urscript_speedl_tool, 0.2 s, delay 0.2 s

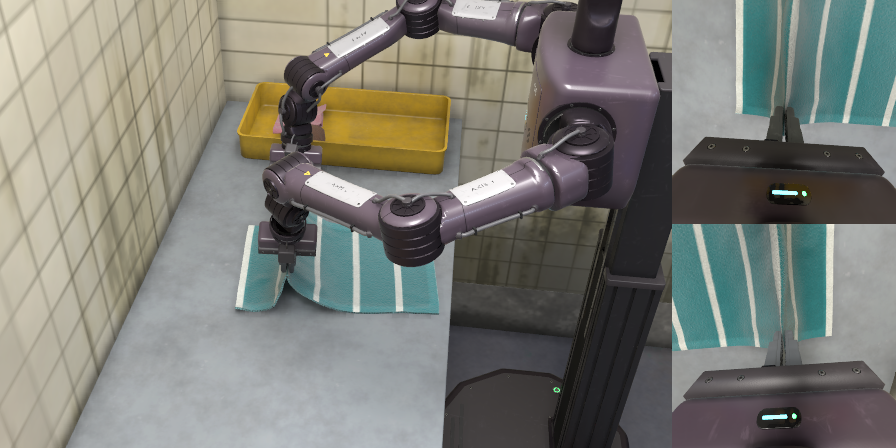R -91 1161 1491, -6 97 -25, -100 -5 2, 4. L -97 1160 1272, -5 96 26, 100 5 -2, 4. Base. Camera 1266, 0 64 77, 100 0 0

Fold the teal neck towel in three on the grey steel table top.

speedl(in_tool([0.044, -0.045, -0.164, -0.24, 0.04, -0.07]), a=5) # right
rq_move(255) # right
speedl(in_tool([0.043, 0.044, -0.167, 0.25, 0.00, 0.06]), a=5) # left
rq_move(255) # left
set_base([0.000, 0.000, 0.00])
